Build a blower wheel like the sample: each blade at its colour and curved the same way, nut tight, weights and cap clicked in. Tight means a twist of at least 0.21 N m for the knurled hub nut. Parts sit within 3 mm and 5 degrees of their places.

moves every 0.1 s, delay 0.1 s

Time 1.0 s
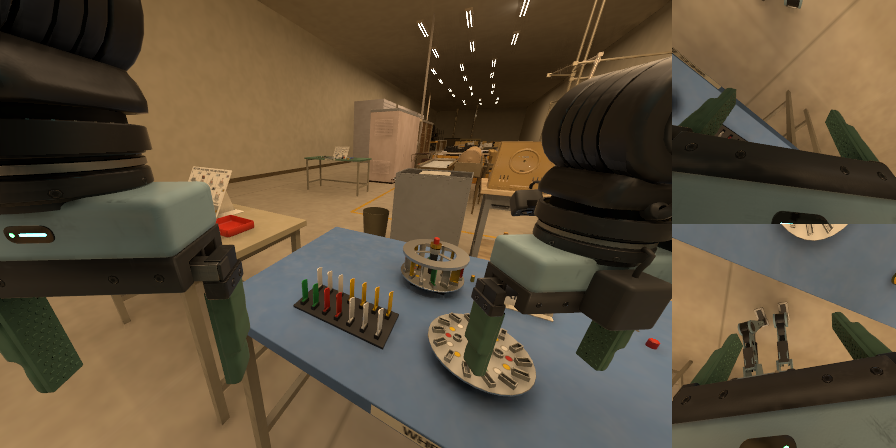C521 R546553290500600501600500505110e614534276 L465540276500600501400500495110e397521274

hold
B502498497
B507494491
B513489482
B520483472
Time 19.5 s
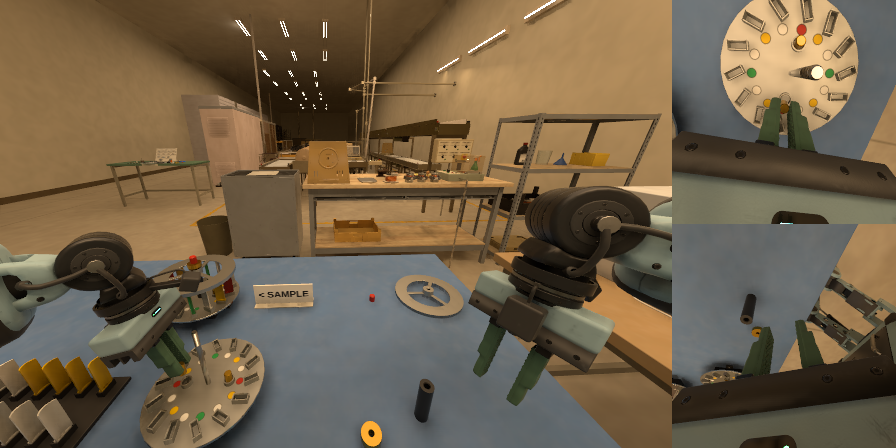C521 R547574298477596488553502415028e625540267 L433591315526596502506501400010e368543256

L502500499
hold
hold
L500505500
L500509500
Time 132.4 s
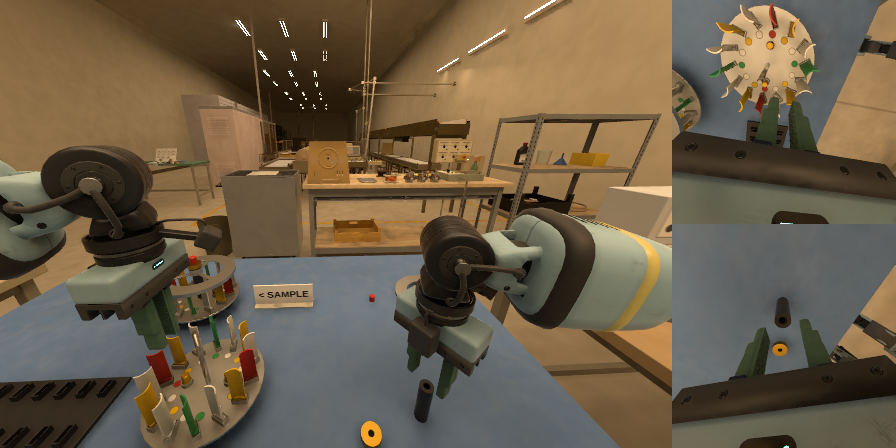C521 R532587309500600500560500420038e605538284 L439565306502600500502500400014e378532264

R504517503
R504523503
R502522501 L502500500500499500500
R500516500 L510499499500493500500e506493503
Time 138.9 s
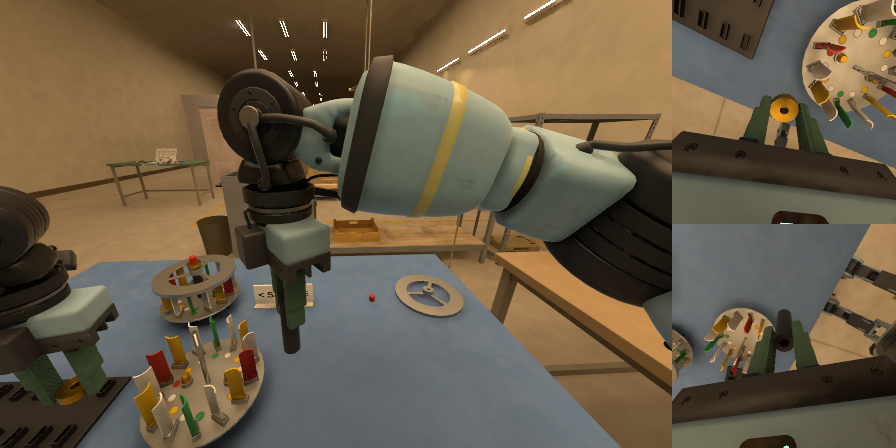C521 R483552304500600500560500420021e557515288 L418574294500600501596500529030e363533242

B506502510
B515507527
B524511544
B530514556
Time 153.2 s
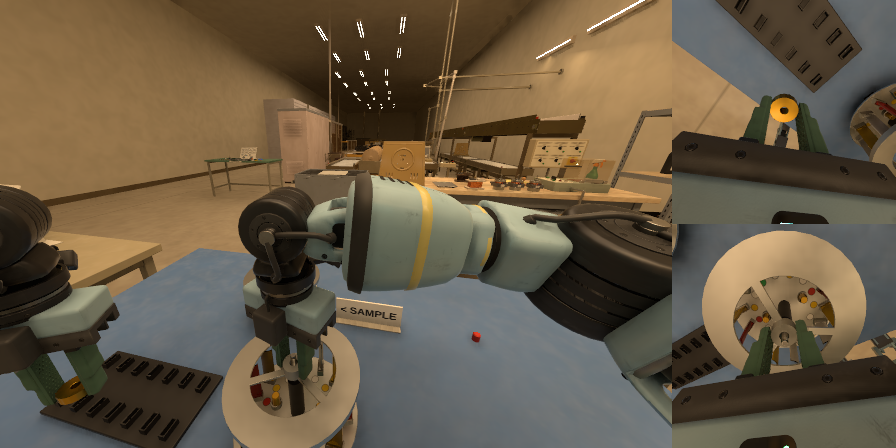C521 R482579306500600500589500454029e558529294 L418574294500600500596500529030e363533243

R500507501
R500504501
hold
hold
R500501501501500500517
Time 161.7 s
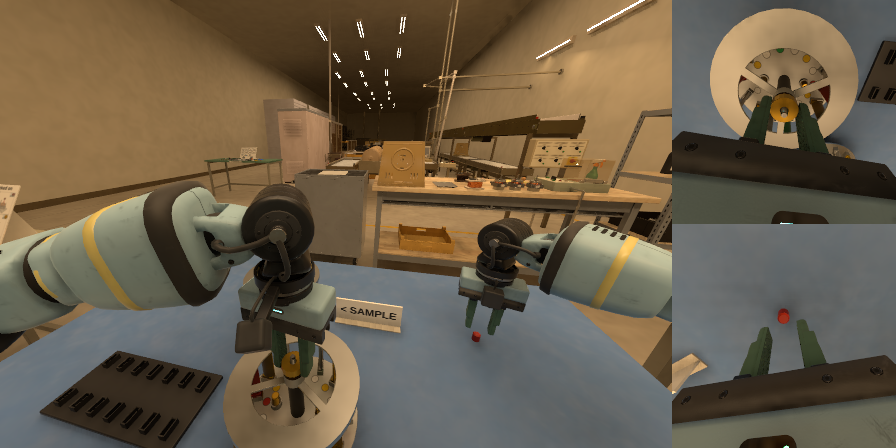C521 R577600347501600500588500453032e614546279 L483575304500600500415500552030e410537285

L500503498499550501500
L500503498499532500500
L500503498499512500500
hold
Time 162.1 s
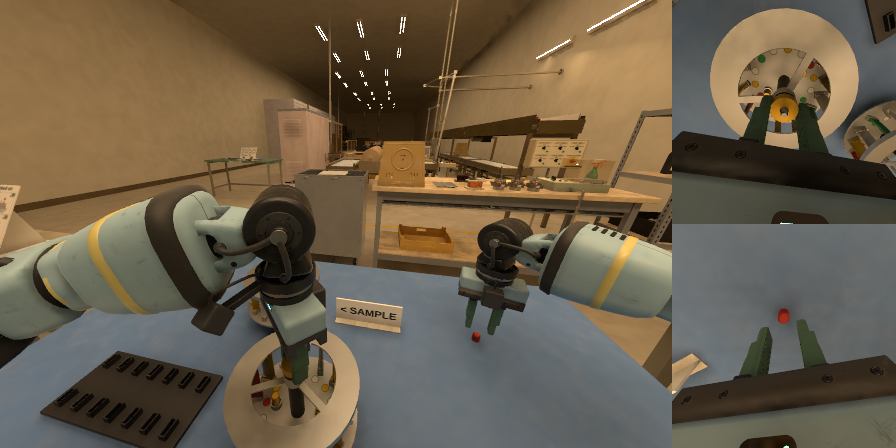C521 R577600347501600500588500453032e614546279 L483576304500600500448500586030e410539286

hold
L500503498499500501515
L500503498499500501510
hold
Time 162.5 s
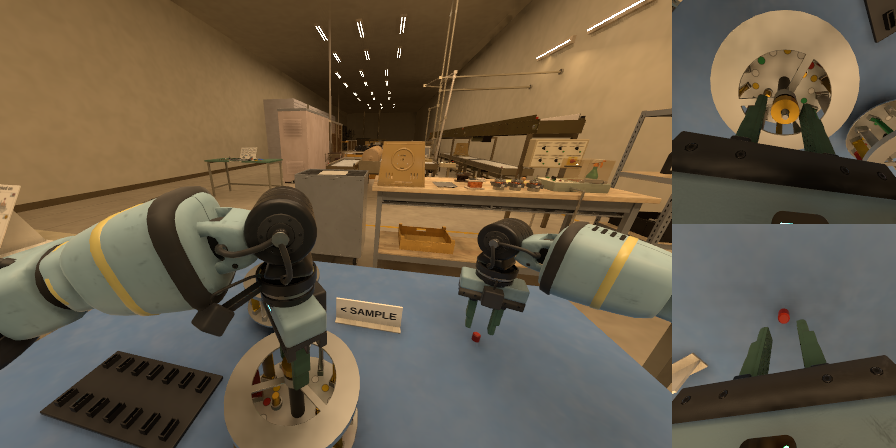C521 R577600347501600500588499453032e614546279 L483576304499600500448500586040e411539286

hold
L500500500500497500500
L500500501500479500500
L500500501500459500500e498493498
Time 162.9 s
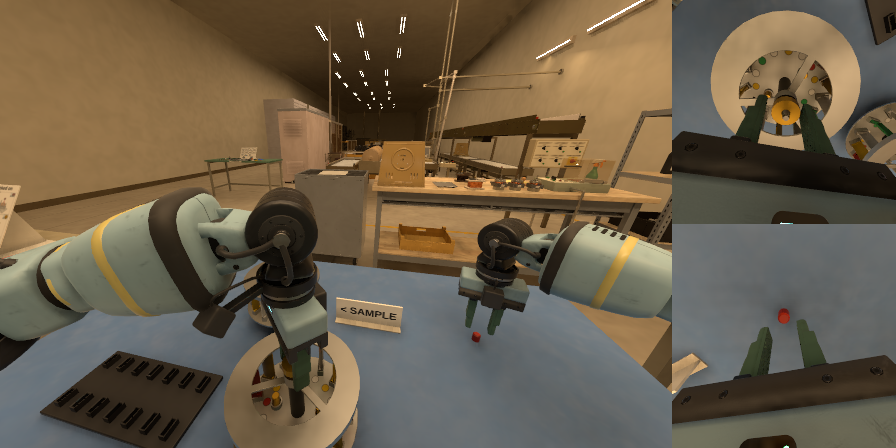C521 R577600347501600500588500453032e614546279 L483576304499600500438500578040e411539286

L499500500500449500500
L500499500501448500500
L500500500500449500500
L500500500500449500500e497491497
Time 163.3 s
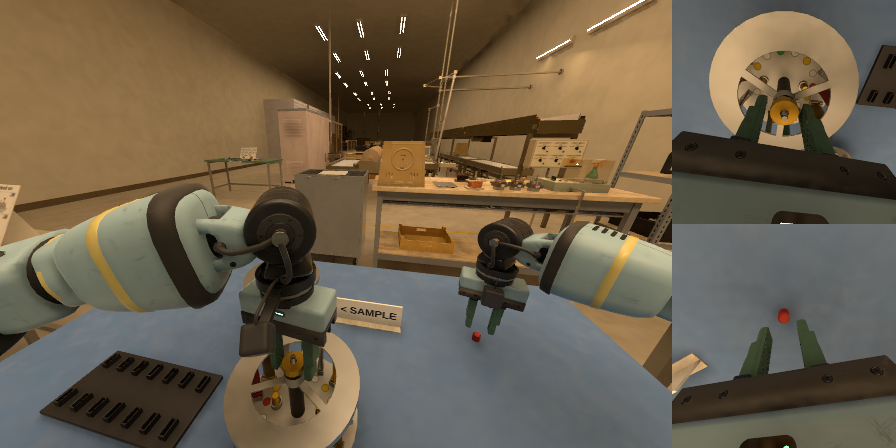C521 R577600347501600500588500453032e614546279 L483576304500600499400500504040e410536285

L500500500500448500500
L500499500500449500500
L500500500501448500500
L500500500501448501500e500489497
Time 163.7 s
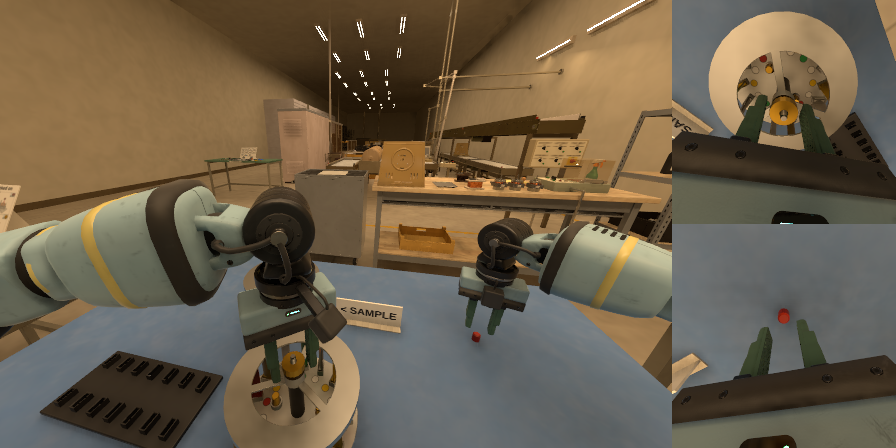C521 R577600347501600500588500453032e614546279 L483576304500600500420500440040e409532284

L500500500500448500500
L500499501500449500500
L500500501500449500500e500488496
L500500500501448500500
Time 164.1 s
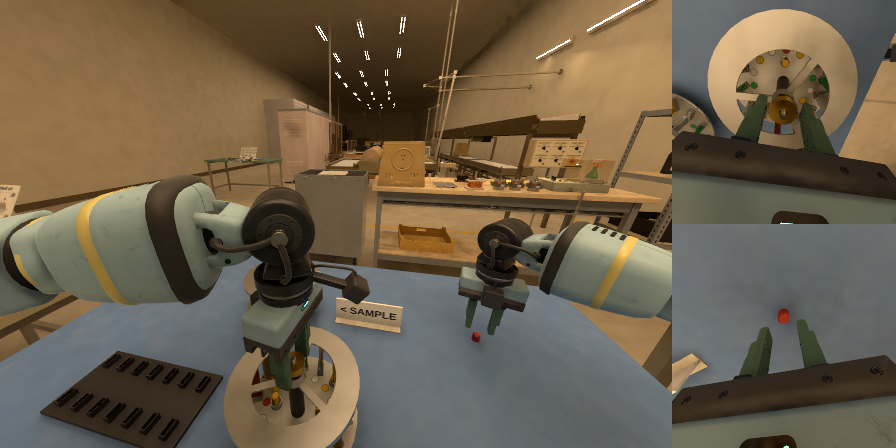C521 R577600347501600500588499453032e614546279 L483576304500600500485500401040e409528282

L500500499501449500500
L500500500500449500500
L500499501500448500500
L500499500500448500500e502488496
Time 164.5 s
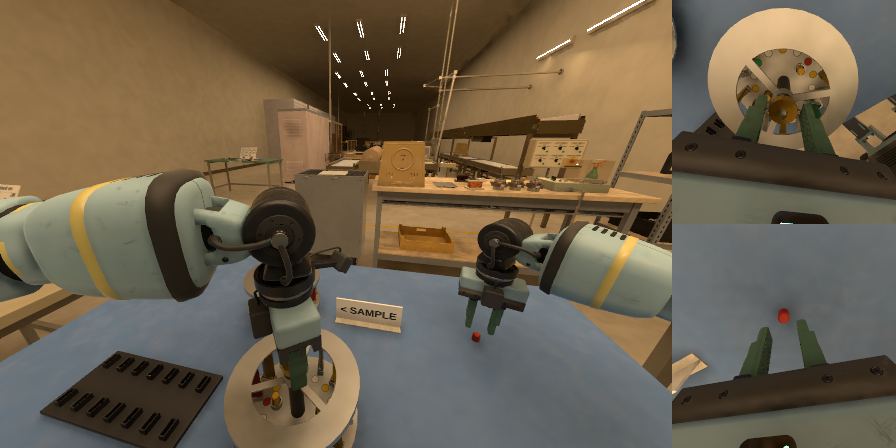C521 R577600347501600500588500453032e614546279 L483576304500600500558500419040e409524281

L500500500500448500500
L500500500500449500500
L500500500500449500500e503487495
L500500500501448500500
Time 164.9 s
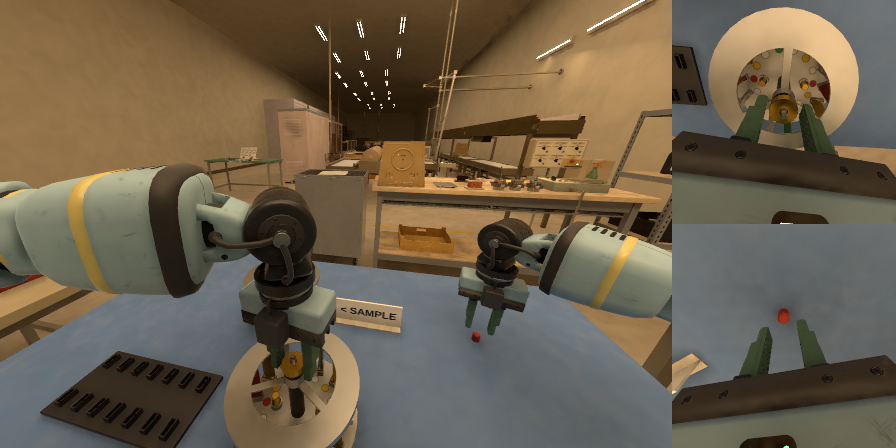C521 R577600347501600500588499453032e614546279 L483577304500600500600500492040e410519279

L500499500501448500500
L500499500500448500500
L500500500500449500500e506486494
L500500500500452500460
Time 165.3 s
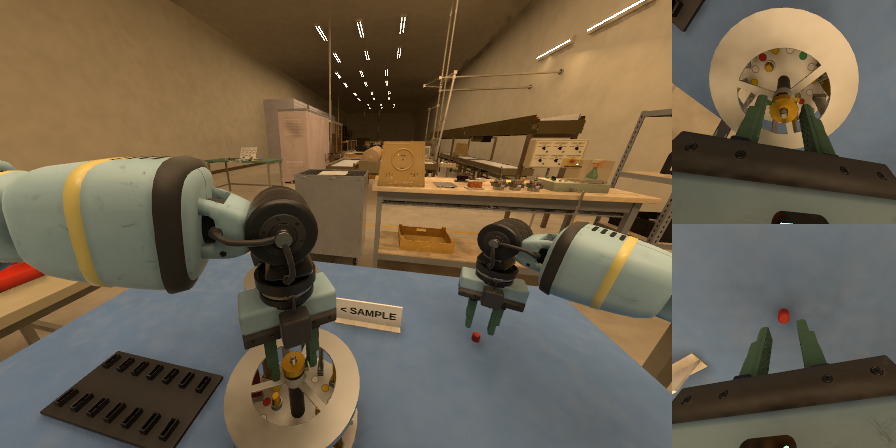C521 R577600347501600500588499453032e614546279 L483577304499600501582500557040e412513276

L500500500500470500500
L500500500500490500500
hold
L500500500500501500500
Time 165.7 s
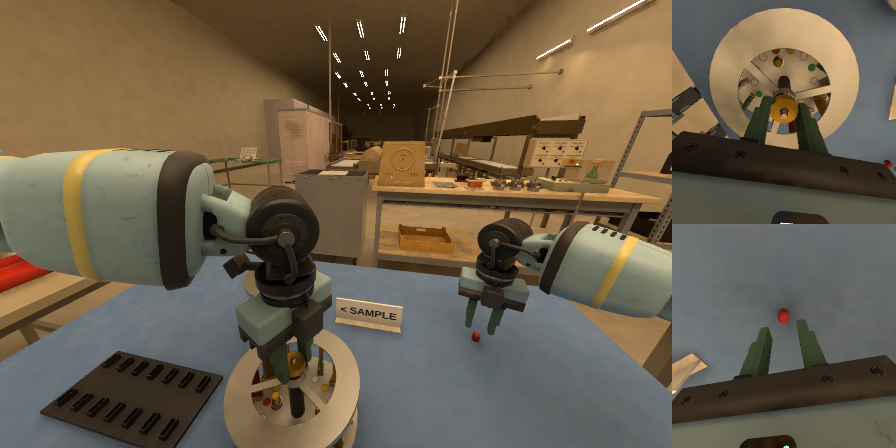C521 R577600347501600500588500453032e614546279 L483576304499600500564500577030e412511275

L500500500500508500500
L500500500500517500500
L500500500500532500500
L500500500500545500500
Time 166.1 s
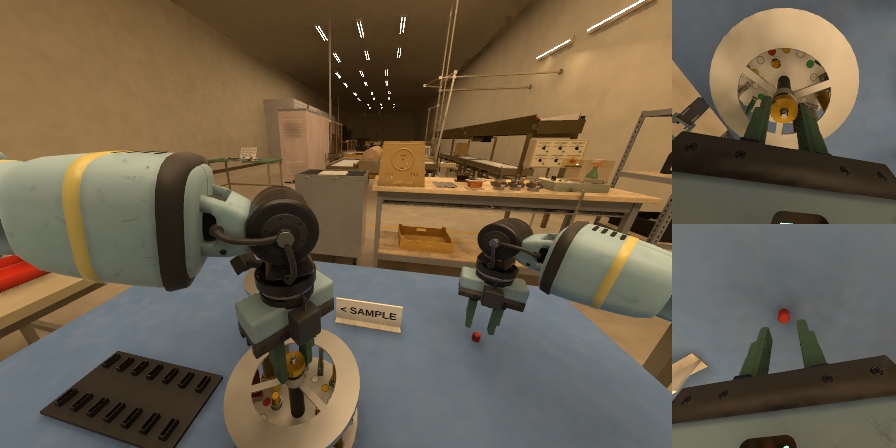C521 R577600347501600500588500453032e614546279 L483576304499600501587500549030e412513277

L500500500499550500500e497511505
L500500500499551500500
L500500500500551500500
L500500500500551500500
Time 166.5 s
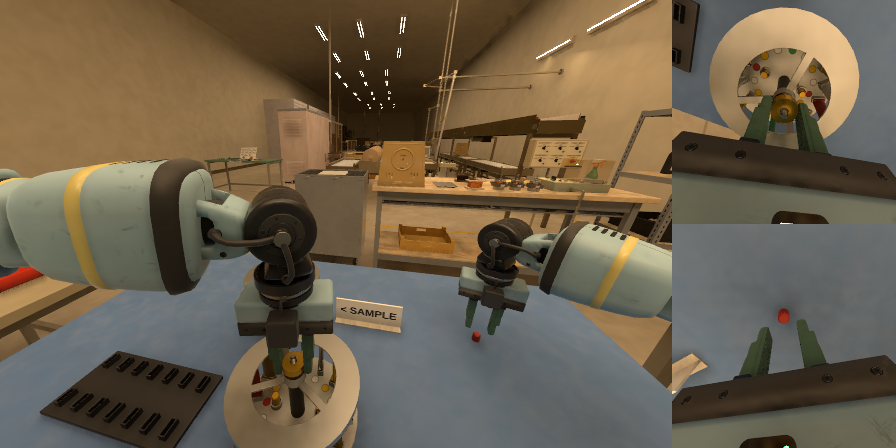C521 R577600347501600500588500453032e614546279 L483576304500600501599500484030e410518279

L501500500500551500500e498510504
L501500500500552500500
L501500500500551500500
L501501500499551500500
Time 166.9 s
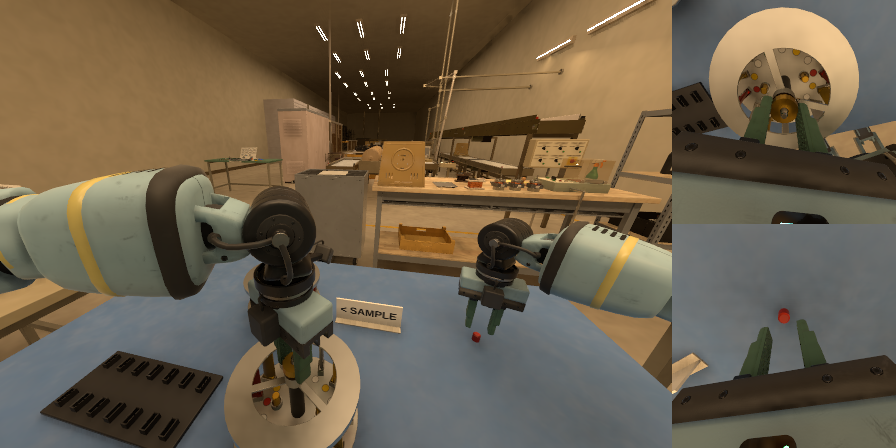C521 R577600347501600500588499453032e614546279 L483576304500600501552501415030e409523281

L501501500499552500500e499509503
L501501500499552499500
L501501499499551499500
L501501499499551500500
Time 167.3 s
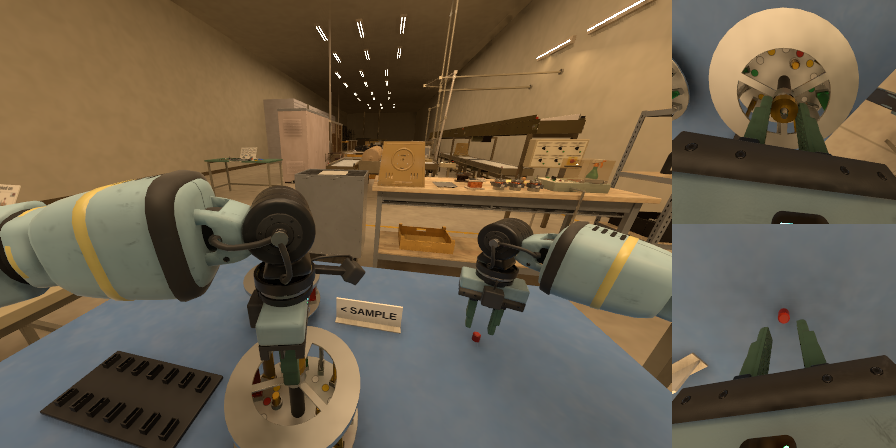C521 R577600347501600500588499453032e614546279 L483576304500600500487500401030e409528282

L501501499499552500500
L501501499499551500500e501509503
L500501499499551499500
L500501498499552500500
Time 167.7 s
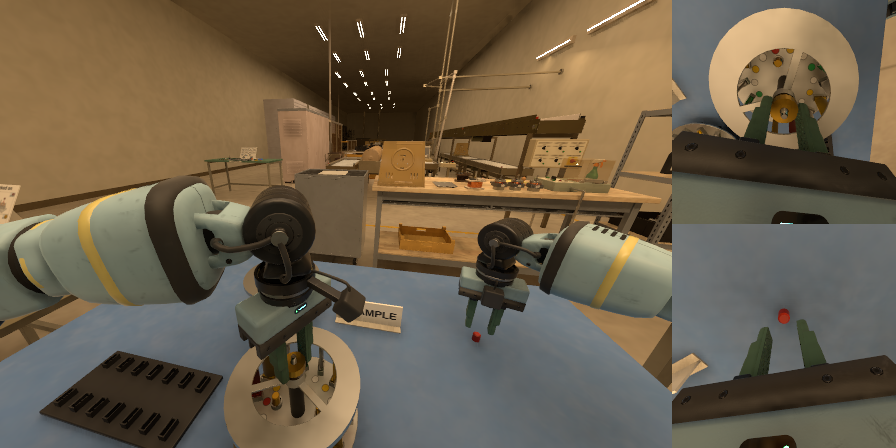C521 R577600347501600500588499453032e614546279 L483576304500600500422500438030e409532284

L501501498499552500500e501506502
L501501498499551500500
L501501498499552500500
L500501498499551500500
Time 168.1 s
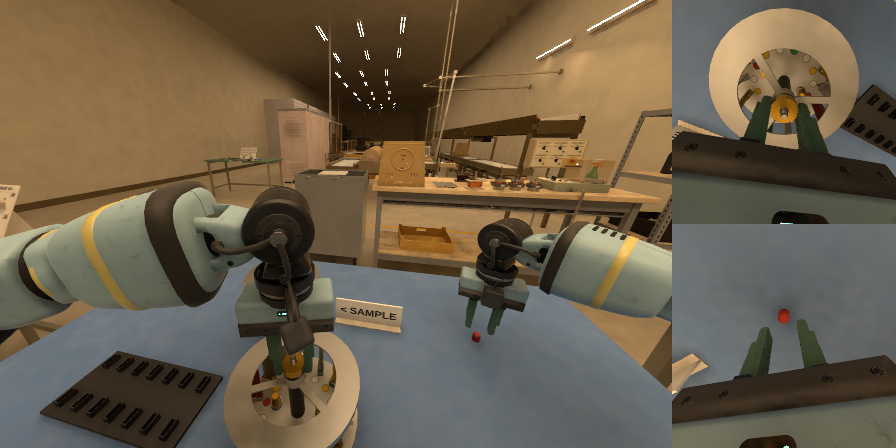C521 R577600347501600500588499453032e614546279 L483576304500600500401500510030e410535285

L500501498499552500500
L500501498499552500500e503505502
L500501498499552500500
L500501498499548501500
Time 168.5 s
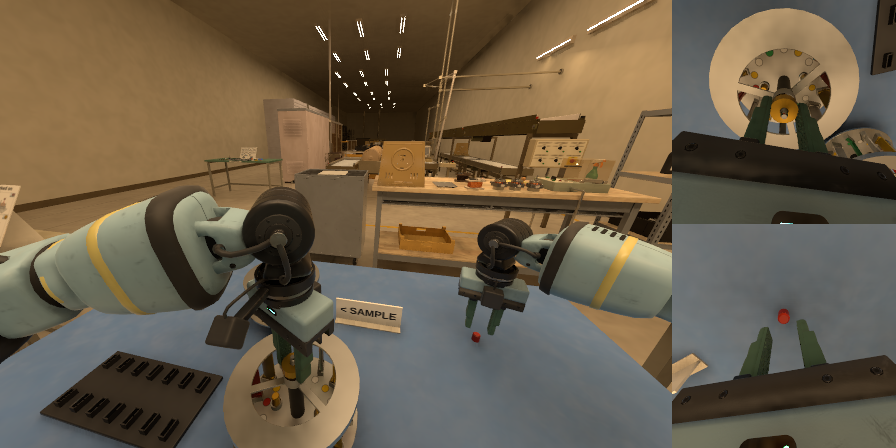C521 R577600347501600500588500453032e614546279 L483577304500600500444500583030e410539285

L500501498499530501500
L500501498499511500500
hold
hold
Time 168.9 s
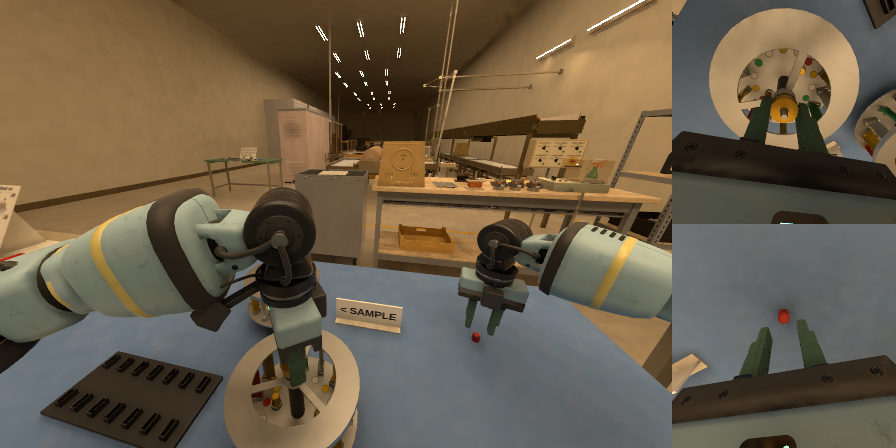C521 R577600347501600500588499453032e614547279 L483577304500600500459499591030e410540286

L500501499499500500514
L500501499499500500510
hold
L500500499
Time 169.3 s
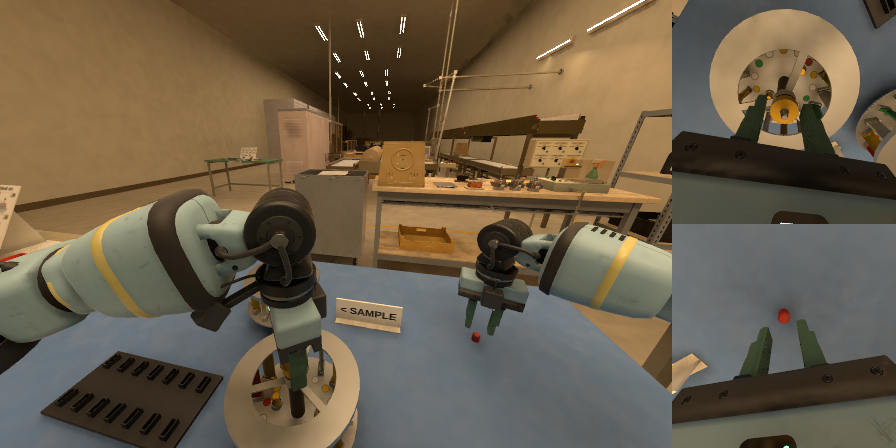C521 R577600347501600500588500453032e614547279 L483577304500600500459500591040e411540286

L500500499500496500500
L500500500500477501500
L500500500500458501500
L500500500500449500500e499491498
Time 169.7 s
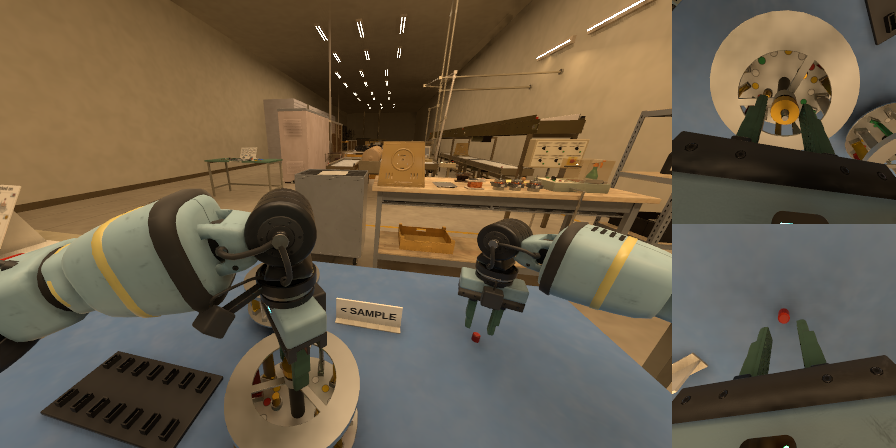C521 R577600347501600500588500453032e614547279 L483577304499600499432500573040e411539286

L500500500500448500500
L500499500500447500500
L500500500500447500500
L500500501501447500500e498490497
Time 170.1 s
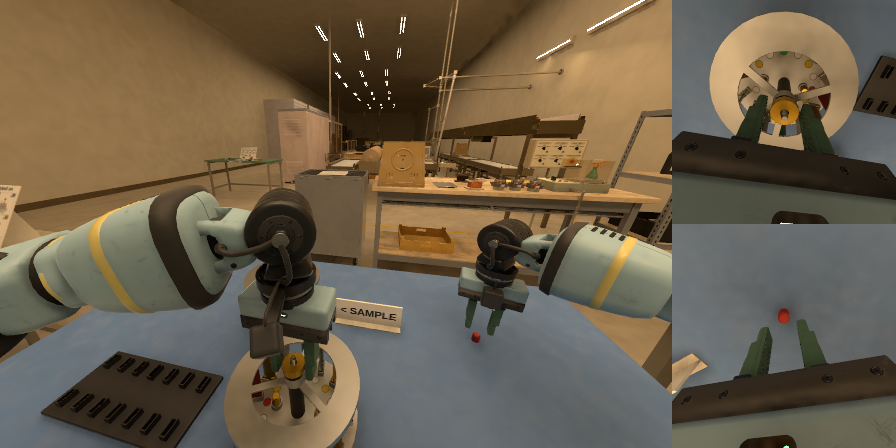C521 R577600347501600500588500453032e614547279 L483577304500600499400500503040e410536285

L500500500501447500500
L500499500500447500500
L500499500500447500500
L500500500500448500500e500489497
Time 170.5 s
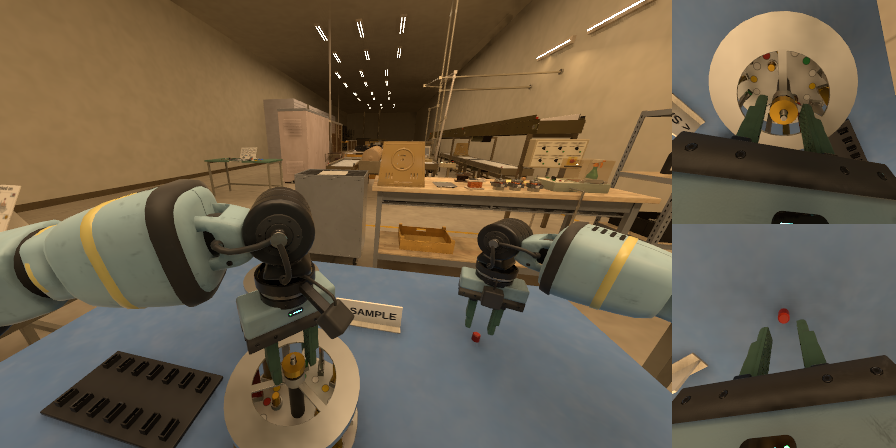C521 R577600347501600500588500453032e614546279 L483577304501600500435500424040e409532284

L500500500500447500500
L500500500500447500500
L500500501500447500500
L500500501500447500500e500489496
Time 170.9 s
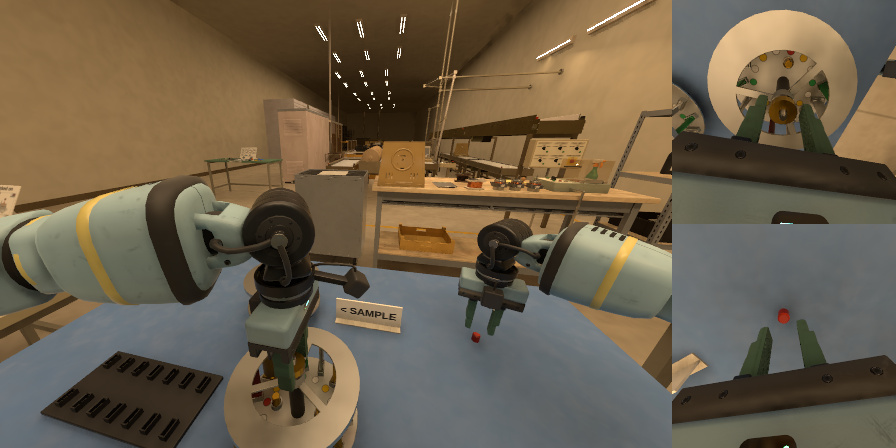C521 R577600347501600500588499453032e614546279 L483577304501600500509500400040e409528282

L500500500500447500500
L500499500501448501500
L500499500501447501500e503487496
L500500500500447500500
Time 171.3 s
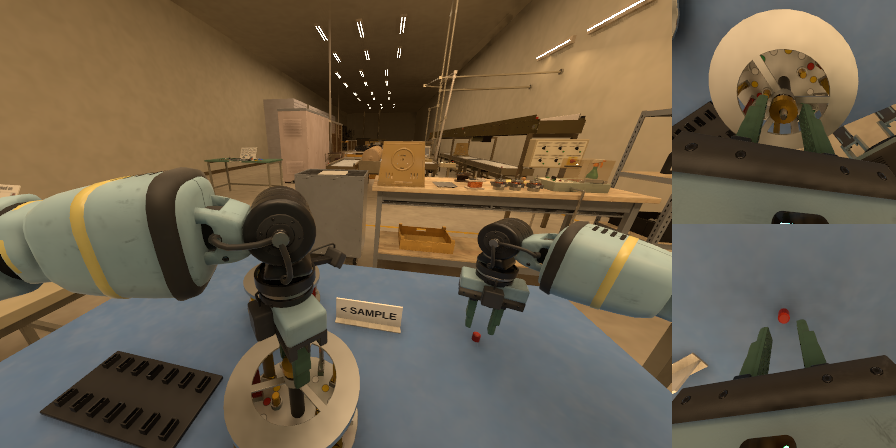C521 R577600347501600500588500453032e614546279 L483576304500600501571501429040e410523281

L500500500500448500500
L499500500500447500500e501486494
L500499500501447500500
L500499500500447500500
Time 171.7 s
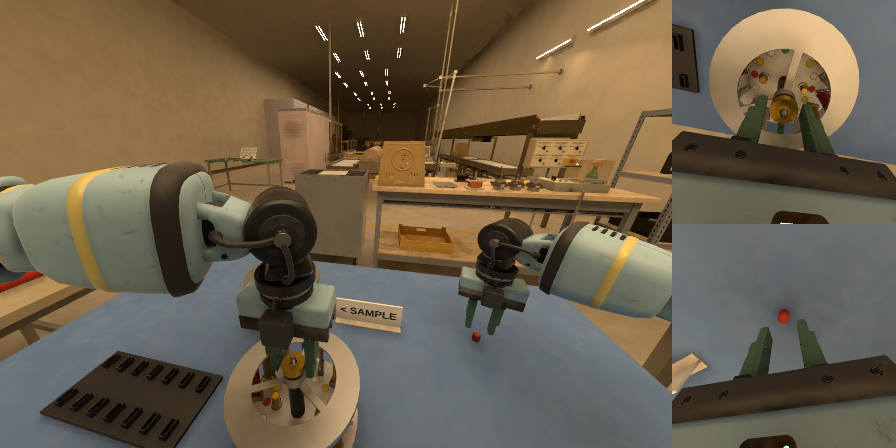C521 R577600347501600500588500453032e614546279 L483576304500600501599500510040e410517278

L500500500500447500500
L500500500500447500500e505486494
L500500500500451500460
L500499500500469500500
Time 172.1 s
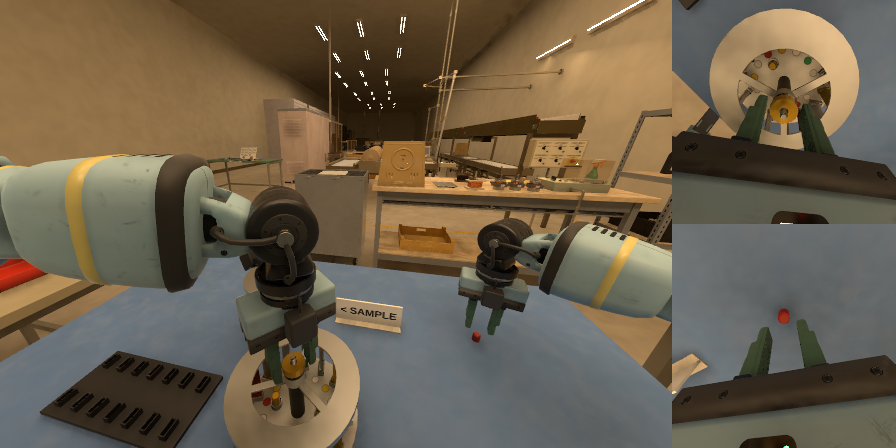C521 R577600347501600500588500453032e614546279 L483577304499600500571500570033e412512276

L500500500
L500500500500499500500
L500500500500501500500
L500500500500508500500
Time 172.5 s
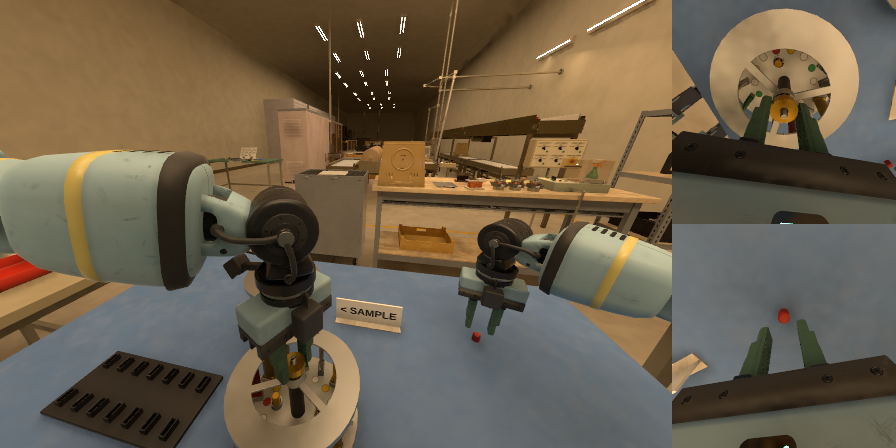C521 R577600347501600500588500453032e614546279 L483577304499600500564500576030e412511276

L500501500500517500500
L500501500500532500500
L500501500500545500500
L500501500500550500500e497511505
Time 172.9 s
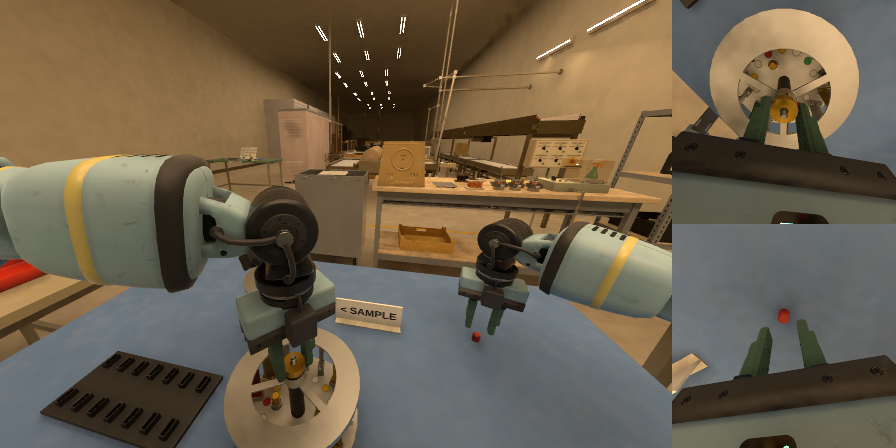C521 R577600347501600500588500453032e614546279 L483576304500600500591500541030e411515277

L500501500500551500500
L500501500500552500500
L500501500500552500500
L501501500500552500500
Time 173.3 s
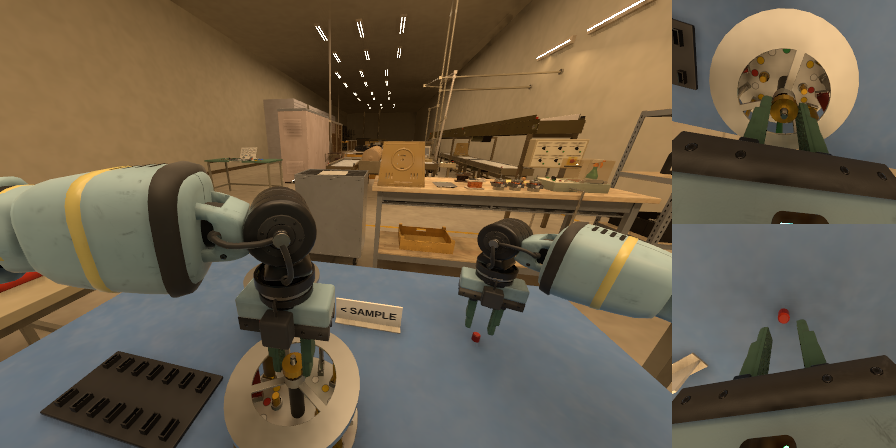C521 R577600347501600500588500453032e614546279 L483576304500600501590500457030e410520280

L501501500500552500500e499510504
L500501500499551500500
L500502500499551500500
L501502500500552500500
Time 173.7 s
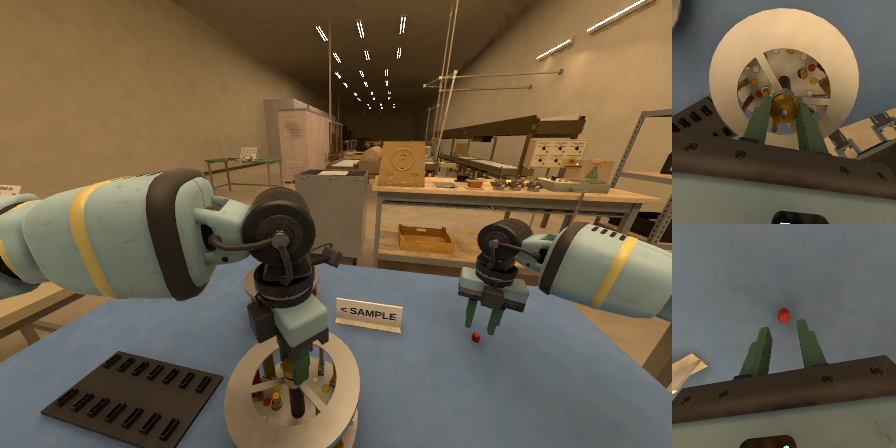C521 R577600347501600500588500453032e614547279 L483577304500600501535500406030e409525281

L501502499500552500500e500509503
L501502499499552500500
L501502499499552500500
L500502499499551500500
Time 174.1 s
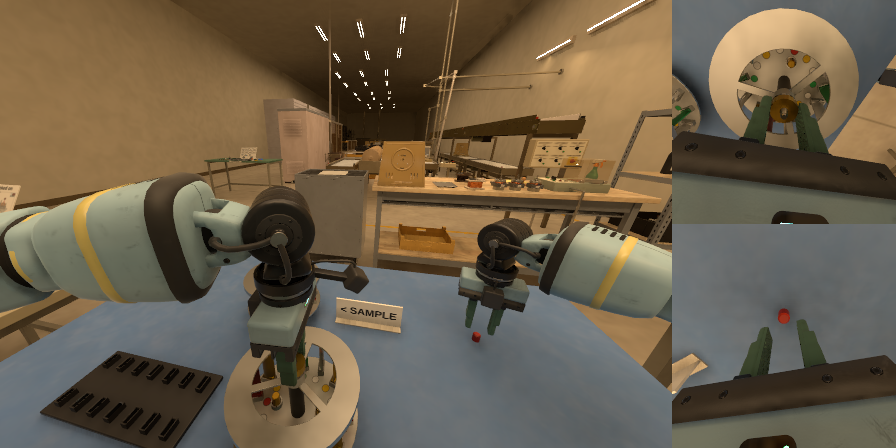C521 R577600347501600500588500453032e614546279 L483576304500600500459501409030e409529283

L500502499499551500500e501509503
L501502499499551500500
L501502499499551500500
L500502499499552500500
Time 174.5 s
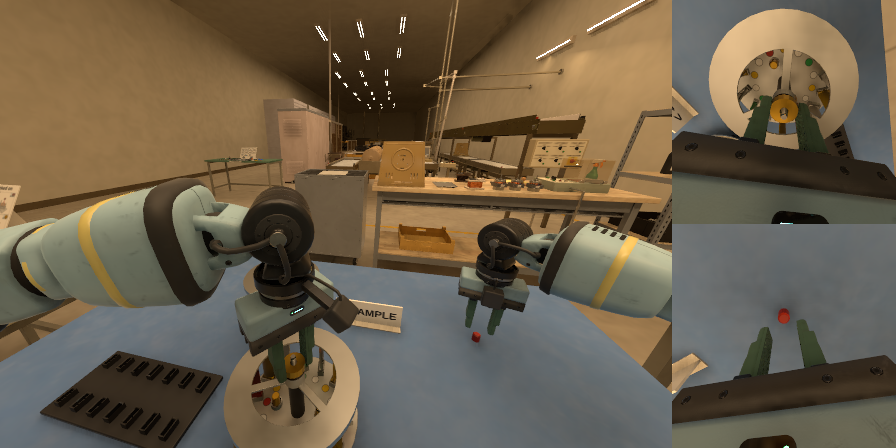C521 R577600347501600500588500453032e614546279 L483576304501600500407501463030e409533284

L500502499499552500500e501507502
L500502499499552500500
L500502499499552500500
L500502499499552501500
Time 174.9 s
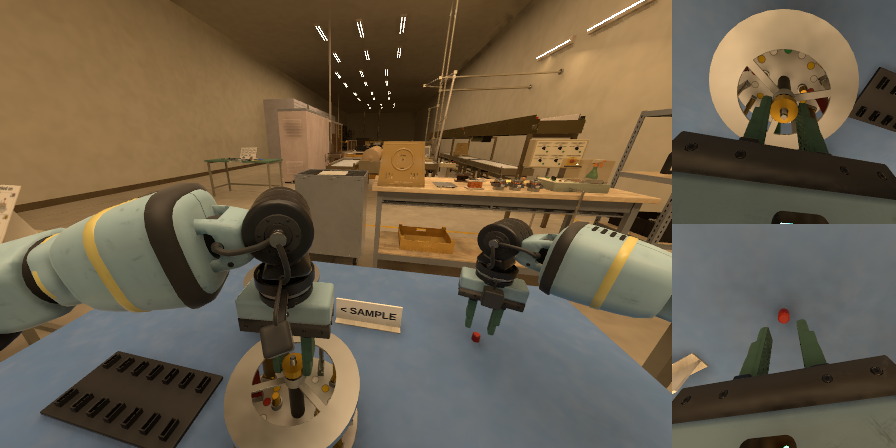C521 R577600347501600500588500453032e614546279 L483576304500600500404500530030e410537285

L500502499499551501500
L500502499499551500500e501504501
L500502499499548500500
L500502499499531500500
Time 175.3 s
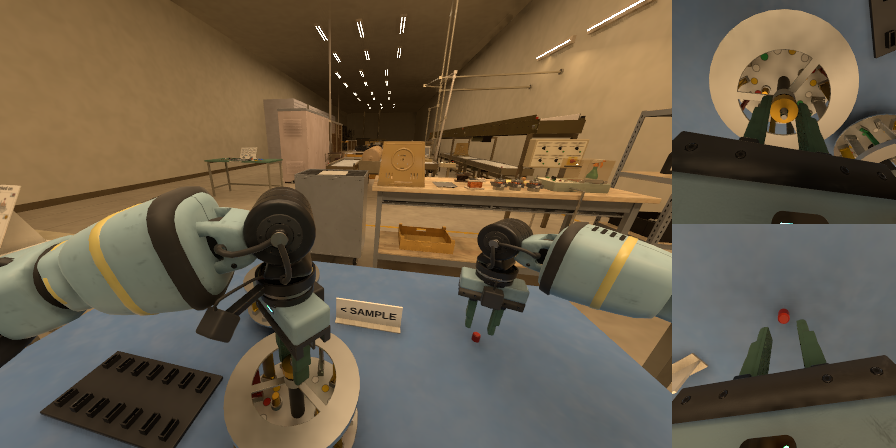C521 R577600347501600500588500453032e614546279 L483576304500600500450500587030e410539286

hold
hold
hold
L500502499499500500515
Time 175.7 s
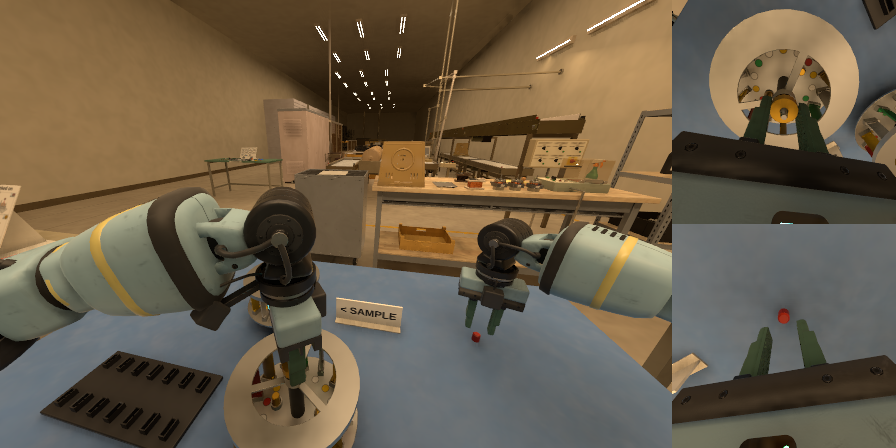C521 R577600347501600500588500453032e614546279 L483576304500600500459500591030e410539286

L500502499499500500510
hold
hold
L500500500500488500500
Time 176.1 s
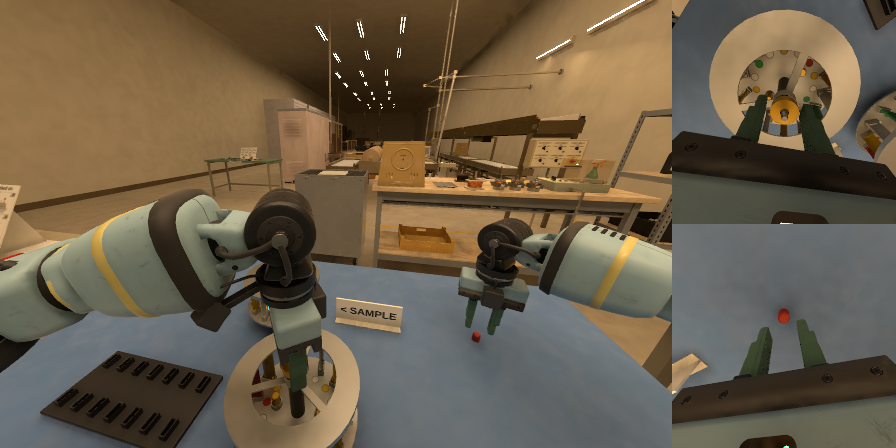C521 R577600347501600500588500453032e614546279 L483577304500600499459500591040e410540286

L500500500500467500500
L500499500500452501500
L500499500500448501500
L501500500501448500500e499492498
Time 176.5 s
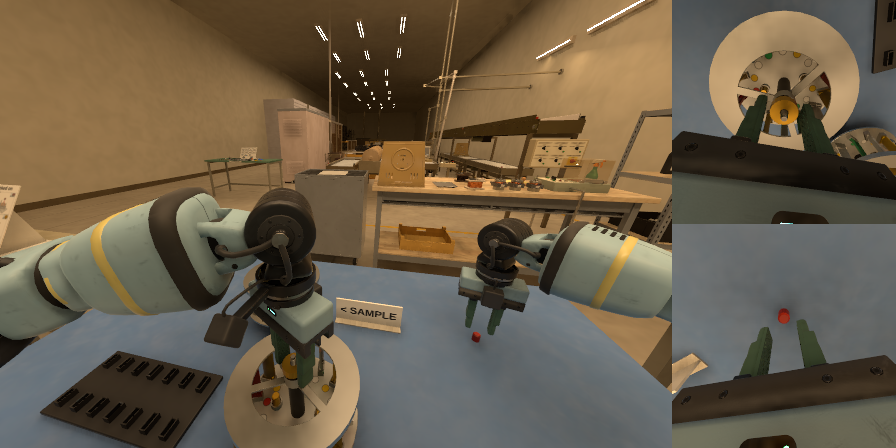C521 R577600347501600500588500453032e614546279 L483577304499600499414500551040e410538285

L500500500501447500500
L500500500500447500500
L500499500500447500500e497491497
L500500500500447500500
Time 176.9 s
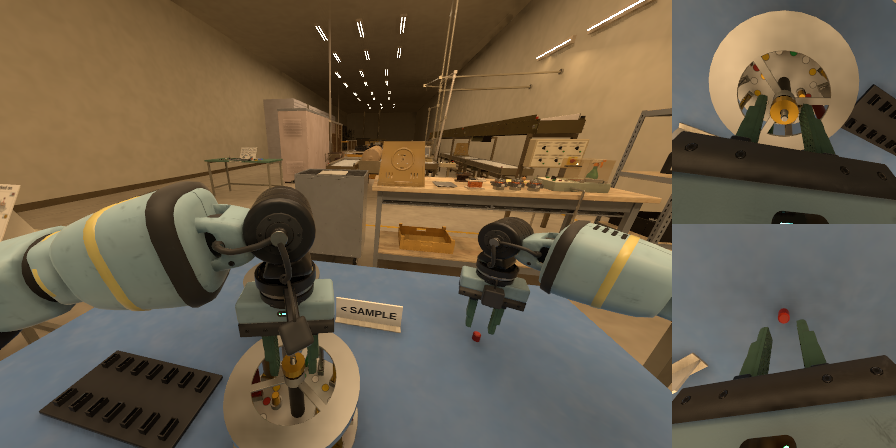C521 R577599347501600500588500453032e614546279 L483576304500600499407500464040e409534284

L500500500500448500500
L500500500500448500500e499490497
L500500500501447501500
L500499500501447501500
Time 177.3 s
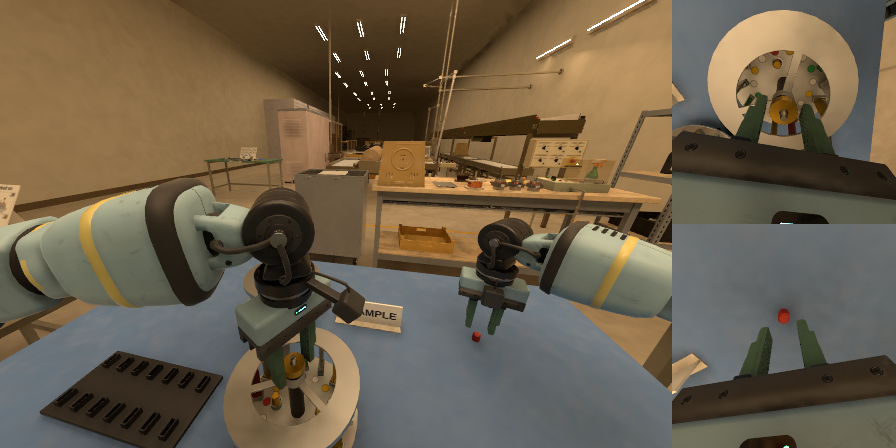C521 R577600347501600500588500453032e614546279 L483577304500600500452500413040e409530283

L500500500500448500500
L500500501500448499500e499489496
L500500501500447500500
L500499500500447500500
